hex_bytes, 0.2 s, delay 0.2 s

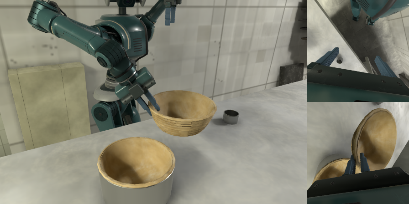R 8 318 640, 57 82 9, 81 -58 12, 14. L 82 112 1152, 0 100 0, 26 0 97, 110. Camera 514, 1 42 91, 100 -3 0

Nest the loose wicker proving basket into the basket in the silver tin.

6806896F68017818BEFFC800800800800800800000
